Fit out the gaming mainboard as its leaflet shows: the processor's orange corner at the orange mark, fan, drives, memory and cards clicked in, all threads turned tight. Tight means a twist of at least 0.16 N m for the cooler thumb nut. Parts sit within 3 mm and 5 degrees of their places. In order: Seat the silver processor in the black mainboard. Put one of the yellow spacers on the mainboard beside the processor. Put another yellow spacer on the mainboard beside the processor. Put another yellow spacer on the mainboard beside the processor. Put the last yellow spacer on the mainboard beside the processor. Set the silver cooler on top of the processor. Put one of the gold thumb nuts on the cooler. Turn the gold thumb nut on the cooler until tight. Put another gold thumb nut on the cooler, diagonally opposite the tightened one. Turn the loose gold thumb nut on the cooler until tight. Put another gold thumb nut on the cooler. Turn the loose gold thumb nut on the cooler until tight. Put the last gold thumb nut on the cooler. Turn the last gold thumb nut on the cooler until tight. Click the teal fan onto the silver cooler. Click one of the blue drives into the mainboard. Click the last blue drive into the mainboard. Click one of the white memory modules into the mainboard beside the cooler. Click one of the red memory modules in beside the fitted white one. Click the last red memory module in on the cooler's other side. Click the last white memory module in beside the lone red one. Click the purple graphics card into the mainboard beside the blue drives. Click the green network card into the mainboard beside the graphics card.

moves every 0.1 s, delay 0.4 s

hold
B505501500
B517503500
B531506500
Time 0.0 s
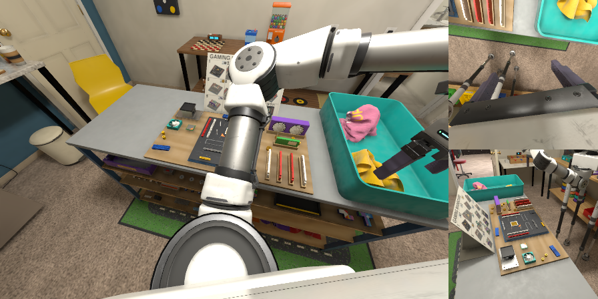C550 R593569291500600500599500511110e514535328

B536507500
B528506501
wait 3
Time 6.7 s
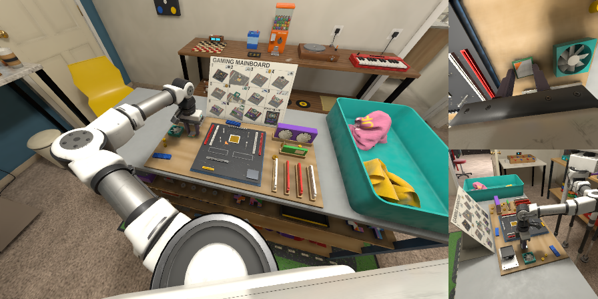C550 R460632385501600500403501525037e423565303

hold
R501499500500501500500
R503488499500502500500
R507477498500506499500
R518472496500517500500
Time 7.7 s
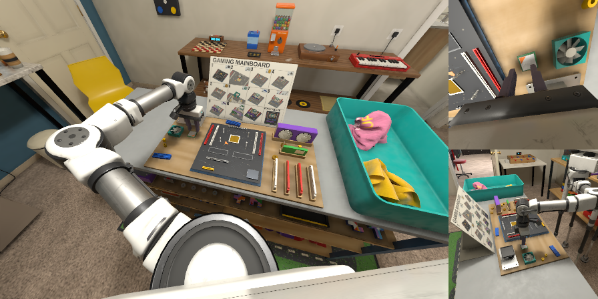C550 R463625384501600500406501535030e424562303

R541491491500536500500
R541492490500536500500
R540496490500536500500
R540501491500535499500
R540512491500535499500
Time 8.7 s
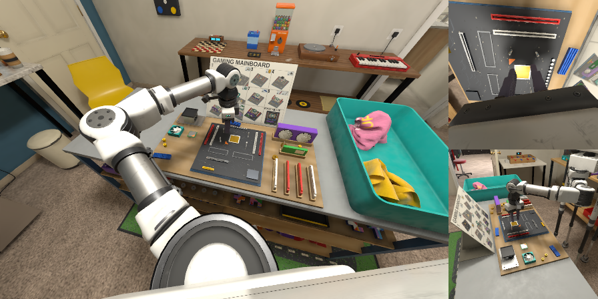C550 R504617375501600500503500600030e435560315

hold
hold
R490492502e494501495
R478485504
R463482508
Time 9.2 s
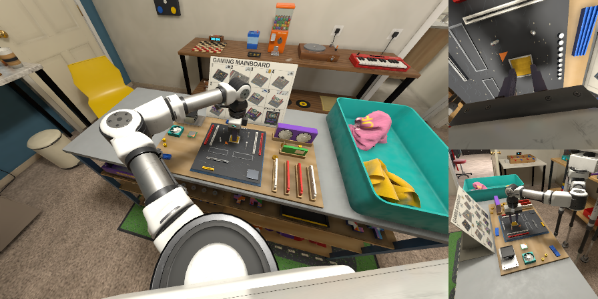C550 R512627373500600500525500597030e439565319

R454486510500500500507
R448493511
R446500511
R446505512
R446508512
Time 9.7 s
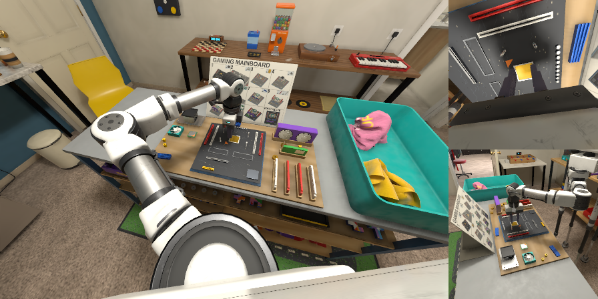C550 R506623374501600500525500597030e435564316

R447509512
R448510511
R459512509
R473514506
R488511503
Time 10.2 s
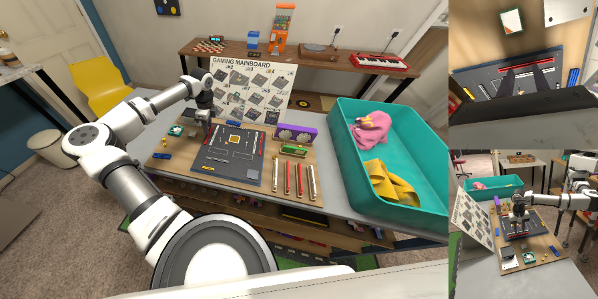C550 R477622381501600500525500597037e426565306

hold
hold
hold
hold
R500505500500499500500
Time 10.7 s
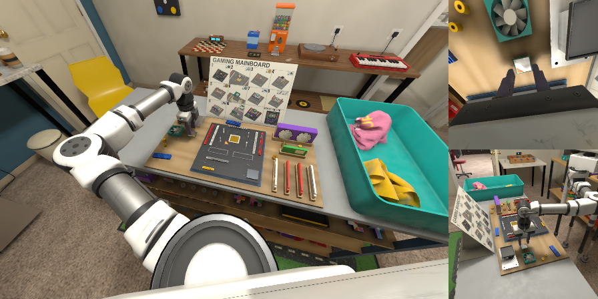C550 R459628384501600499525500597037e422569302

R499510500
R499513500
R500511500
R501507500
hold
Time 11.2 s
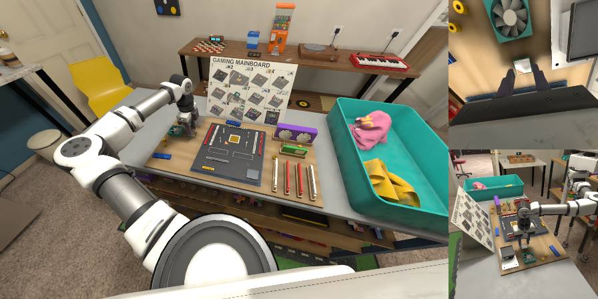C550 R459629385501600500524500597037e422569302

hold
R500500500500500500493
hold
hold
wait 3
R500498500
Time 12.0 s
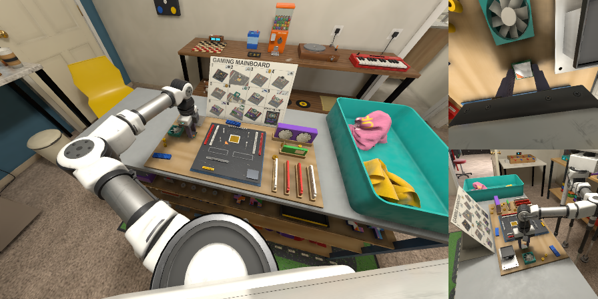C550 R459633384500600500524500597037e422571302

R502488500500502500500
R507476499500506500500
R520472496501517500500
R532475492500528500500
R539481491500534500500
R541485491500535500500
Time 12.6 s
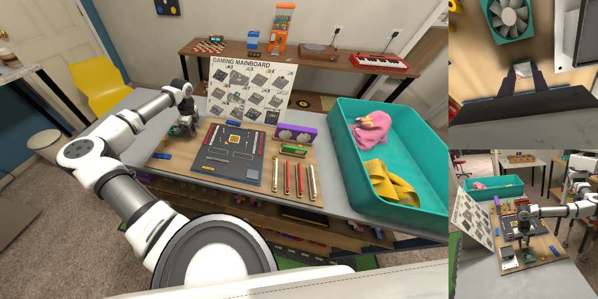C550 R459631384500600500525500597033e422570302

R541489491500536500500
R541490491500536500500
R541491491500536500500
R541492491500536500500
R541496491500536500500
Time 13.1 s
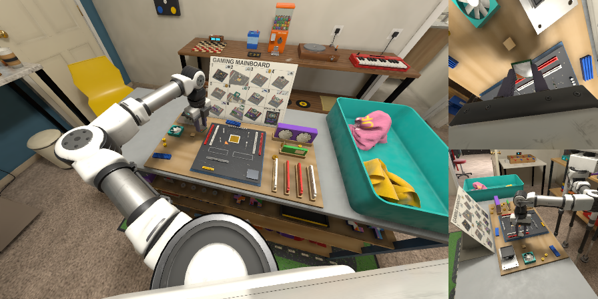C550 R472620382500600500560500580033e425565305

R541501492500535500500
R541511492500535500500
R538520492500532500500
R527526494500523500500
R514525497500512500500
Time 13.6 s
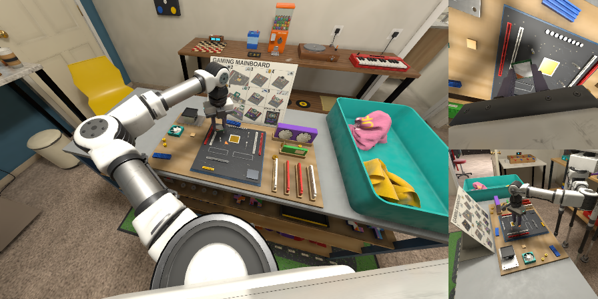C550 R493616377500600500596500529033e431564312

R505516499500505499500
R501507500
hold
hold
hold
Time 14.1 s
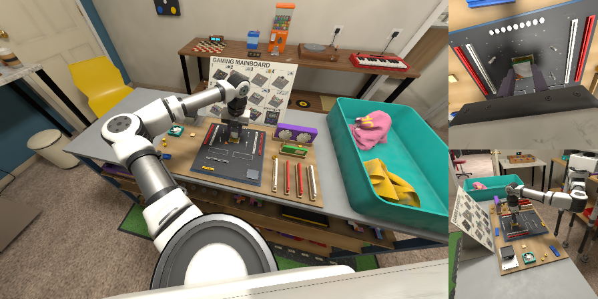C550 R511625373500600500597500477033e438569319

hold
R499502499501500501500
R499504499
R499506499
R500506500
R500504500
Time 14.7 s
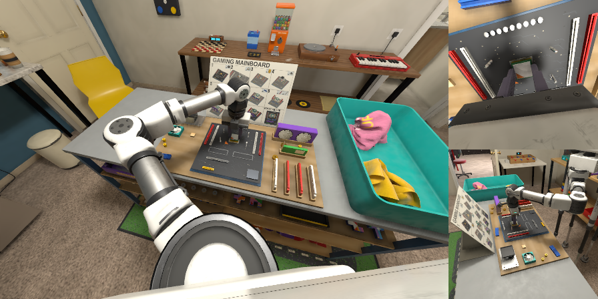C550 R511627373501600500597499476033e438570319

hold
hold
R500501500500500500510
R500501500500500500506
hold
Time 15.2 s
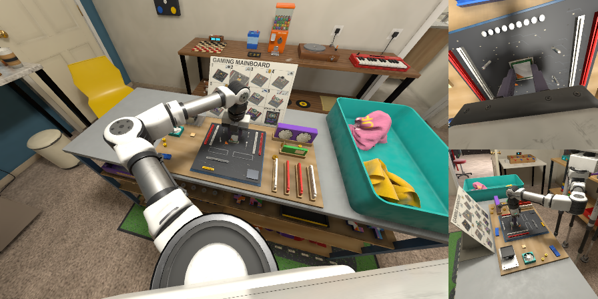C550 R511629373500600501597500475033e438571319

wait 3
R499497500
R498486500
R492475500500498500500
R476471498500495500500
R460476497500493500487
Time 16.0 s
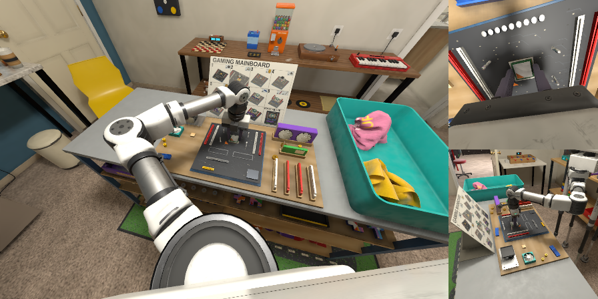C550 R511629373500600501597500475039e438571319

R449486496500491500500
R446495496500490500500e472503469
R444501496499490500500
R444504496499490500500
R445506496500490500500
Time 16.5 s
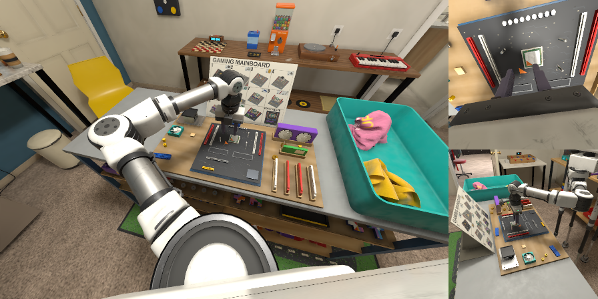C550 R502619372500600501598500481039e432566314

R445506496500489500500
R445506496500490500500
R444506496499490500500
R445506496500490500500
R445507496500489501500
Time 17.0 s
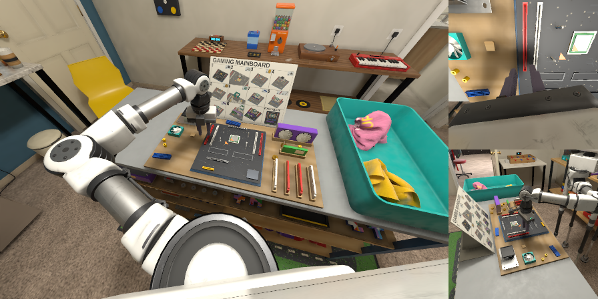C550 R474619370500600501600500498026e420568298

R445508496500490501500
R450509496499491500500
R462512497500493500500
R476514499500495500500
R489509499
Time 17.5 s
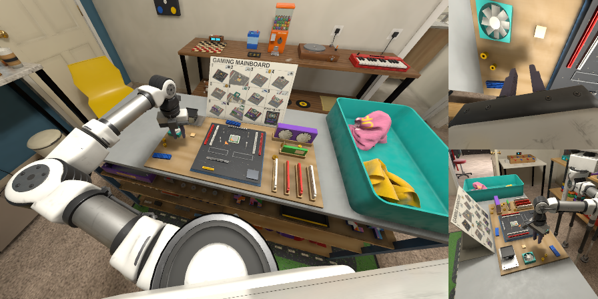C550 R446622369501600500599499517026e412570285

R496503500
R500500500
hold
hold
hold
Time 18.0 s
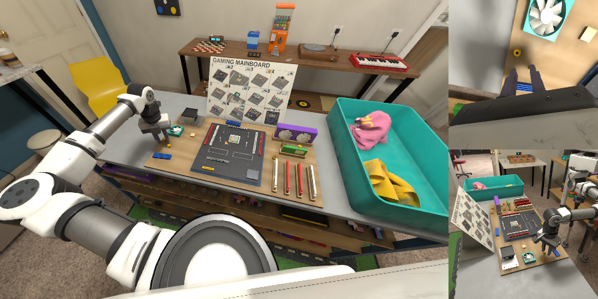C550 R429628367501600500596499527026e410573279

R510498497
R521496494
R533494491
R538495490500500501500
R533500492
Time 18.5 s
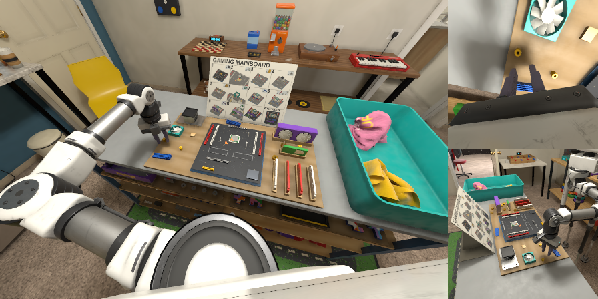C550 R429628367501600500596500527026e410572279

R523506494
R511506497
R504503499
hold
hold
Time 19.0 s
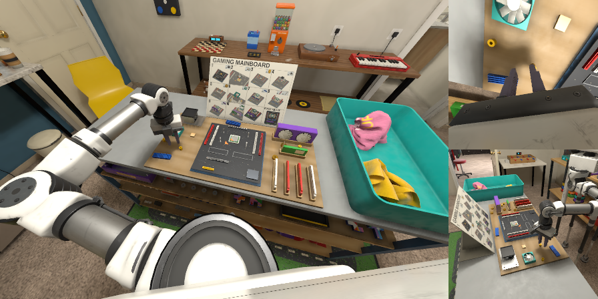C550 R444626363499600500596501527026e410571280

R503507499
R506514498500500499500
R506518498
R503515499
R501510500e500510501
Re500507500
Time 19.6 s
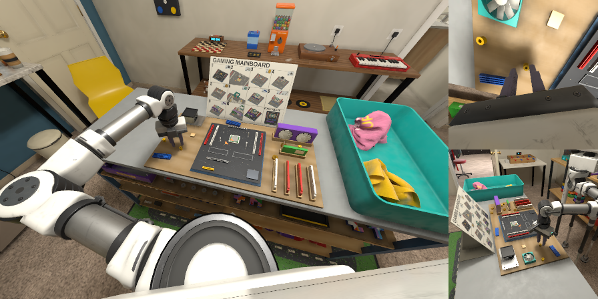C550 R447627363500600500596500527026e410572280

hold
R499500500500500500474
hold
R500500500
hold
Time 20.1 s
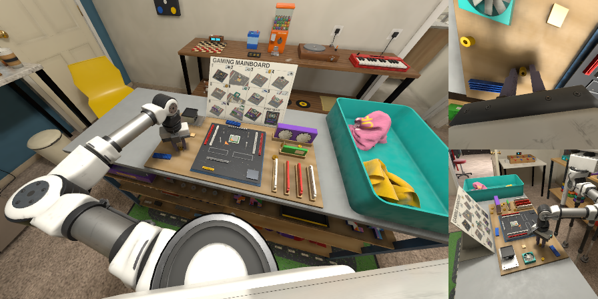C550 R449634362500600500596500527026e410577280

hold
hold
R500498500
R501488500
R504478501500498500500
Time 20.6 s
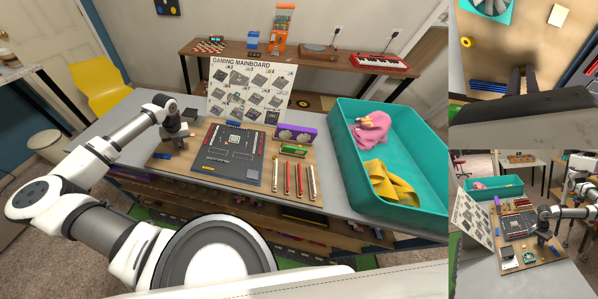C550 R449634362500600500596500527012e410576280

R516472502500492500500
R528473504499485500500
R536479505499481500500
R537484506500480500500
R537488506500479500500
R538488506500479500500
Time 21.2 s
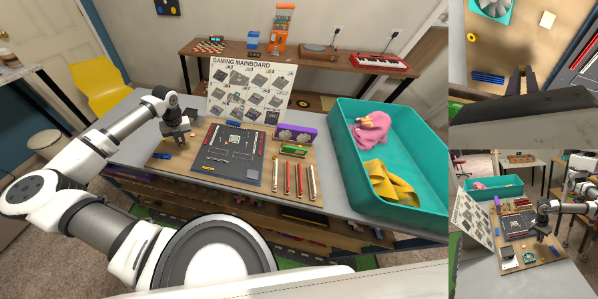C550 R451627363501600500595499531012e411573281

R538489506500480500500
R538489506500480500500
R537490506500480499500
R537491506500479499500
R536495505500480500500
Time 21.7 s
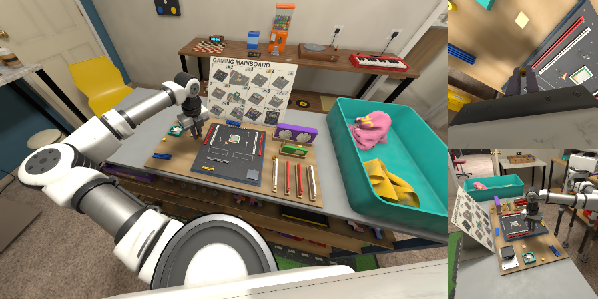C550 R471618365500600500576500565012e416566292

R533501505500482500500
R523512504500488500500
R511519502500494500500
R502515500
R500506500
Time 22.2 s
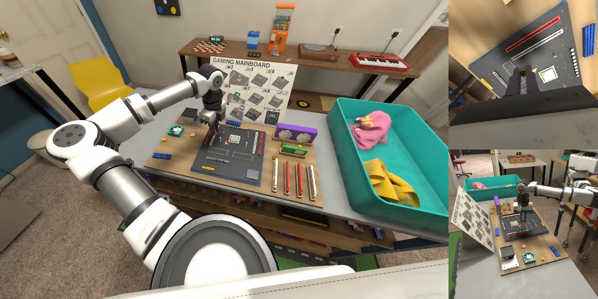C550 R488614368500600500552500585012e425561304

R500501500
hold
hold
R500501500
R500502501501499500500
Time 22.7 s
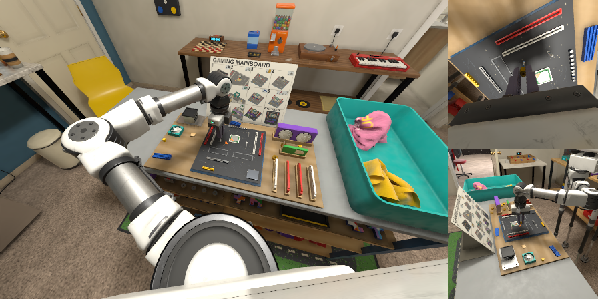C550 R494620369500600500542500591012e428563308

R500504501
R500506501
R500507500
R500506500
R500506499
R500506500
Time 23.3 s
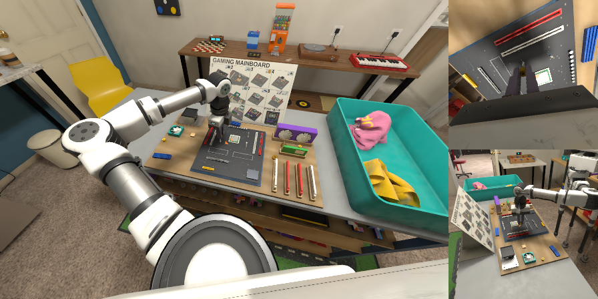C550 R494621369500600500541500591012e427563308

R500506500
R500506500
R500506500
R500506500
R500506500
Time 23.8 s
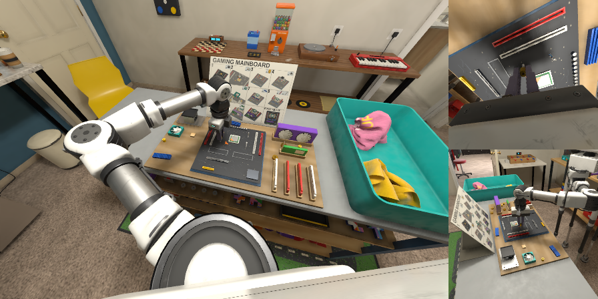C550 R494624369500600501541499591012e427565308

R500506500
R500506500
R500506500
R500506500
hold
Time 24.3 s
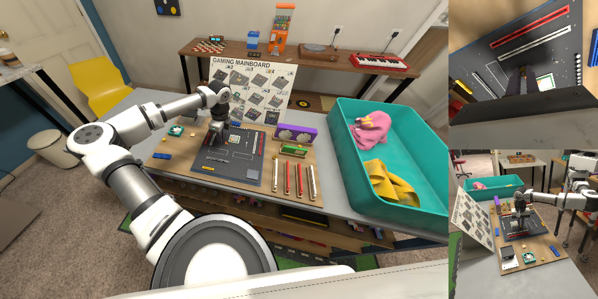C550 R494626369500600500541500591012e427566308

hold
R500501500500500500510
R500501500500500500509
hold
hold
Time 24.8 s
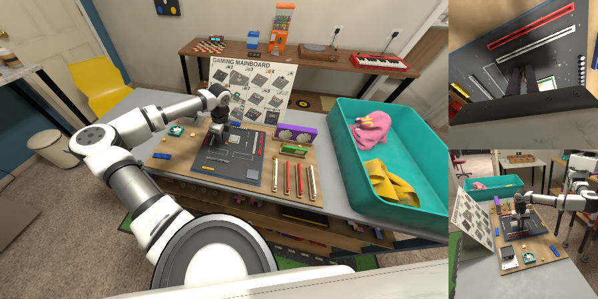C550 R494629369500600500541500591012e427567308

hold
R500491500
R500479500
R489473501500499500500
R473477502500497500505
R458486504500495500500
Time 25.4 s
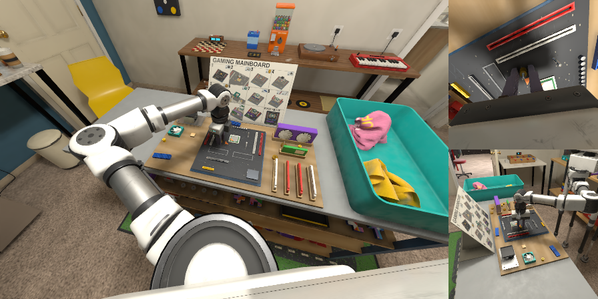C550 R494630369500600500541500591021e427567308

R450496504500495500500
R446502504499494500500e483506476
R445505504499494500500e485508478
R445504505500494500500
R445504505500494501500
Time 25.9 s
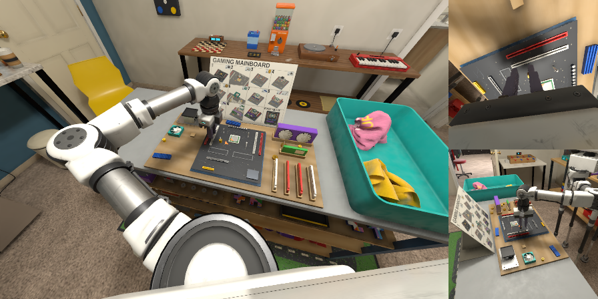C550 R483620370500600501537499593024e424563303

R445504504500494501500
R445504504500494501500
R445505504500494500500
R446505505500494500500
R455508504500495500500
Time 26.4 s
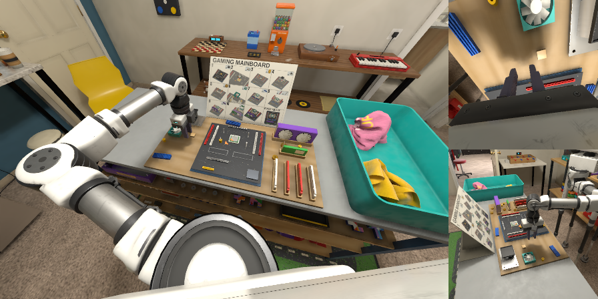C550 R455622373500600500527500596026e416565292

R468512503500496501500
R482512502
R492507501
hold
hold
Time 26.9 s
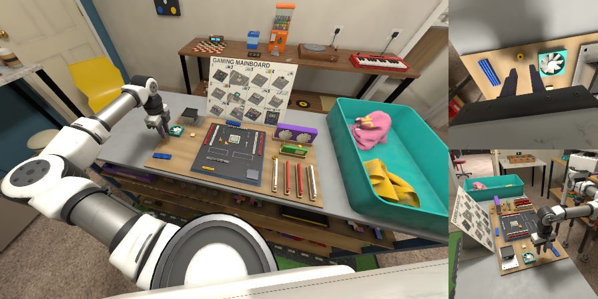C550 R431624375500600499518500598026e413567286

R500507500501500500500
R500514500501500499500
R500518499
R500515500
R500509500
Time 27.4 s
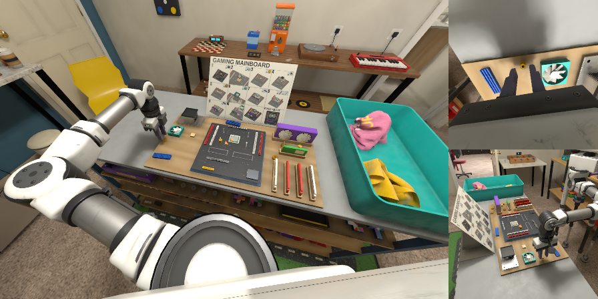C550 R426628375499600499517501599026e413569286

hold
hold
R500500500500500500474
hold
hold
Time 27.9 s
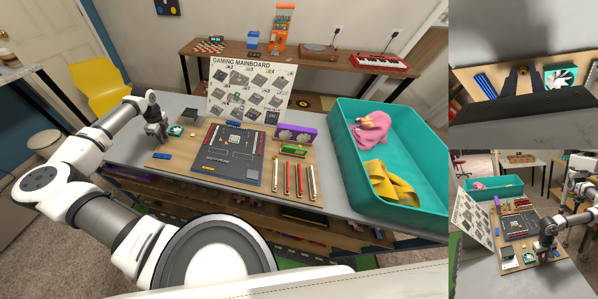C550 R426634375500600500517500599026e412572285

hold
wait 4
R502493500
R504480500
R516472502
R534473505
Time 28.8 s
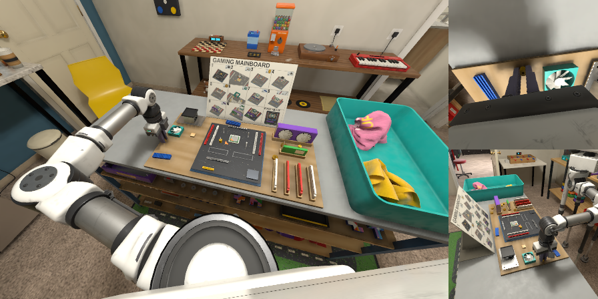C550 R426634375500600500517500599012e412572285

R549480507
R556486508
R557490507
R557491507
R557491508
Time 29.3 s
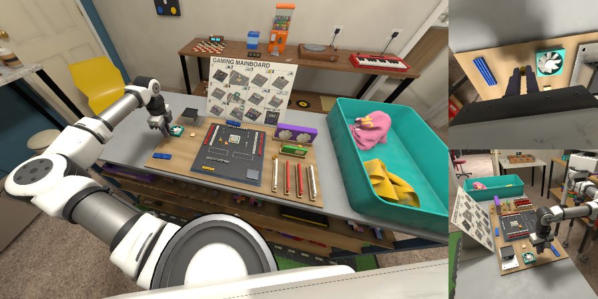C550 R435624376500600500517500599012e414568287

R557491508
R557492508e521497529
R557492507e522498528
R557492507
R556492508
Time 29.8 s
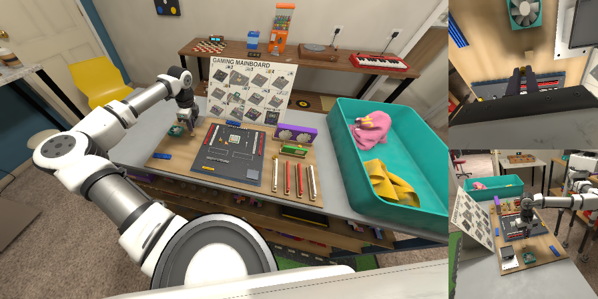C550 R461619379500600500517500599012e420563298

R547500507
R530512504
R513516502
R504510501
hold
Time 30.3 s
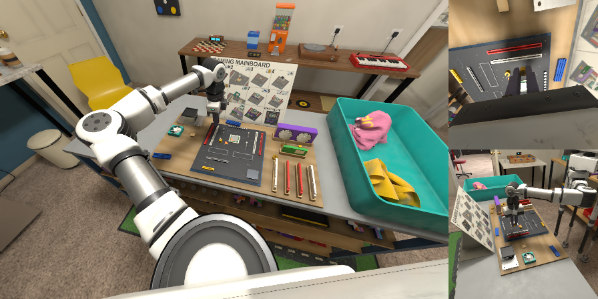C550 R490615383500600500517500599012e433561313

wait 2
R500501500
R500503500500500501500
R500505500
R500506500499501501500
R500506500
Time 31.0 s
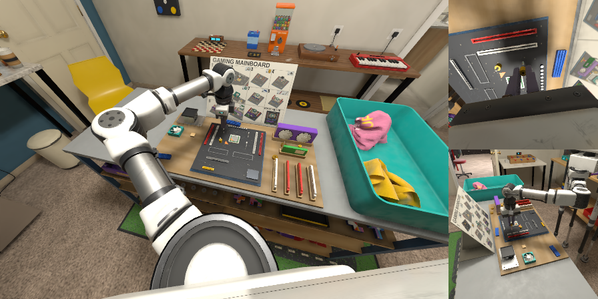C550 R498619384500600500517500599012e437563317

R500506500500500500500
R501506500
R500506499
R500506500
R500506500
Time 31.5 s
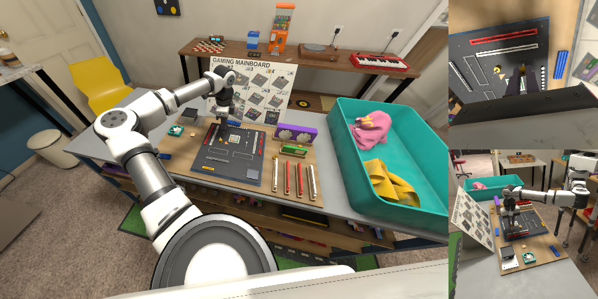C550 R498622384499600500517501598012e437564318

R500506500
R500506500
R500506500
R500507500
R500507500
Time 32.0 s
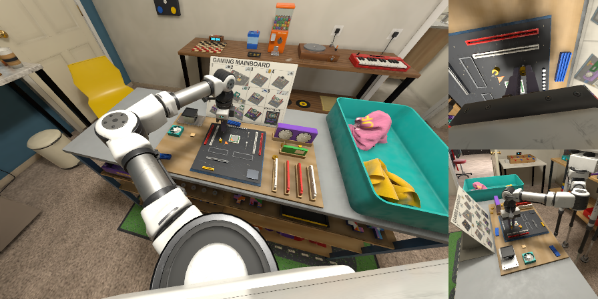C550 R498625384499600500517500599012e437565318

R500506500
R500505500
R500504500
hold
hold
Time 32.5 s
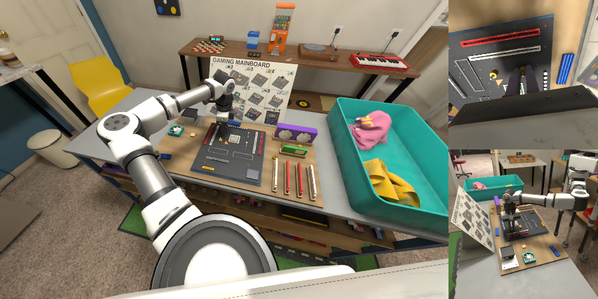C550 R498628384499600500517500599012e437567318

R500500500
hold
hold
hold
R500500500500500500510
R500500500500500500509
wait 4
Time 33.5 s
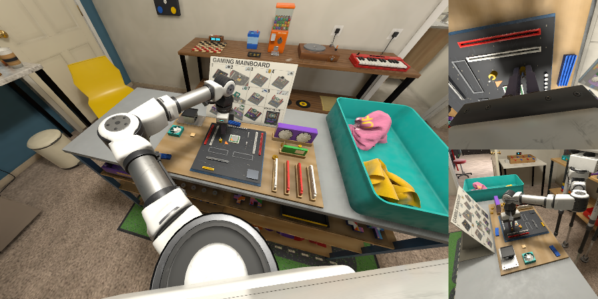C550 R498629384499600500517500599012e437567318

R500498500
R501487500500501500500
R505475499500503500500
R518468496500509500500
R531470492500516500505
R541477490500521500500
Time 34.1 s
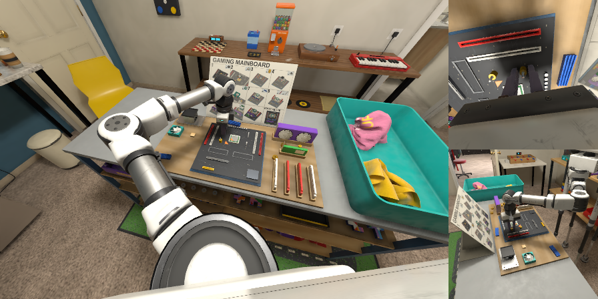C550 R498629384499600500517500599021e437567318

R544486490500522500500
R545491490499523500500
R545492490499523500500
R545491490500523500500
R544492490500523500500
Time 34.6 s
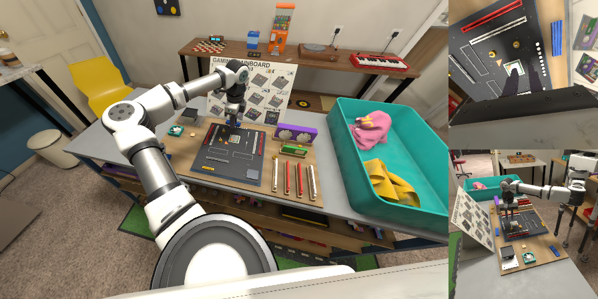C550 R511615381499600500540500592025e442561321

R544492489500524500500
R545492489500524499500
R546492490500523499500
R545493490500523500500
R545495490500523500500
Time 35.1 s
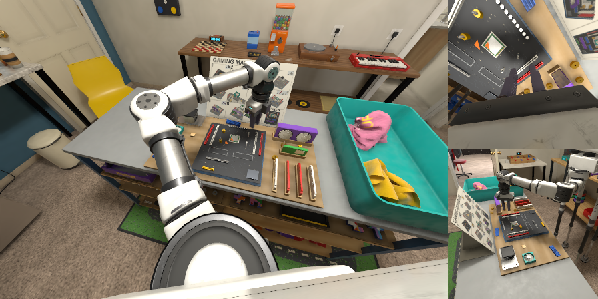C550 R534611376499600500573501569026e455559329

R545498489500523500500
R545501490500523500500
R545504490500523500500
R544511490500523499500
R542519490500522499500
